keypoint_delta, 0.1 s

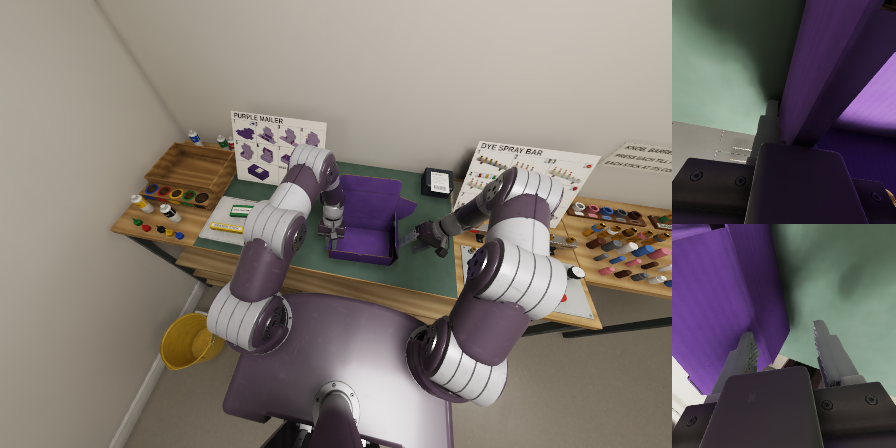R 264 745 372, -55 83 0, 83 55 -11, 60. L -21 807 392, -6 92 -38, 99 0 -14, 13. Base. Camera 1681, 0 85 53, 100 0 0

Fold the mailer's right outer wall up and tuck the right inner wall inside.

R470499506503500481496496482 L500507501491497495509497492 B500500500
